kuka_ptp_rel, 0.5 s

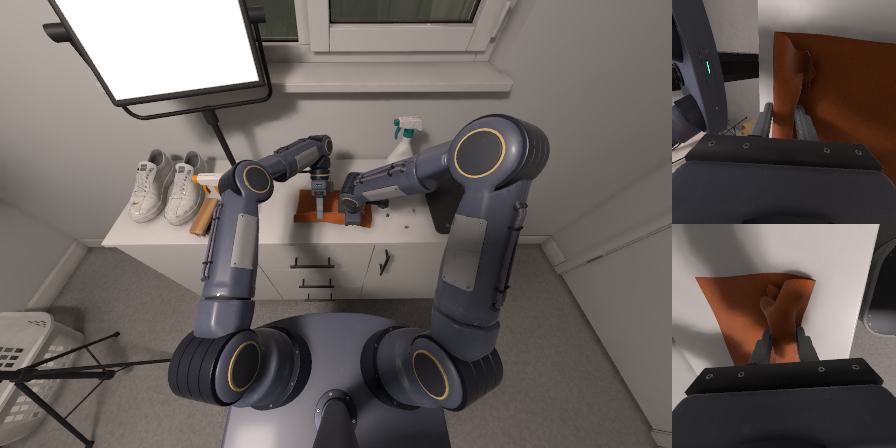R joints -18 45 6 104 -58 36 -22, 502 -52 27, 31 -1 -95, -95 0 -31, 33. L joints -6 76 21 42 -23 108 -61, 507 53 34, -64 0 -77, 77 1 -64, 31. Torso joints 461. Base. Head 0 56. Camera 44 0 663, 56 0 -83, 0 -100 0

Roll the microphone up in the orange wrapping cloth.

R: PTP_REL {A1 -4.18, A2 -0.68, A3 -4.76, A4 3.49, A5 -7.89, A6 -4.86, A7 9.14}
R: GRIP(25.4)
L: PTP_REL {A1 0.11, A2 -0.01, A3 0.03, A4 -0.08, A5 0.09, A6 -0.05, A7 0.01}
L: GRIP(48.6)
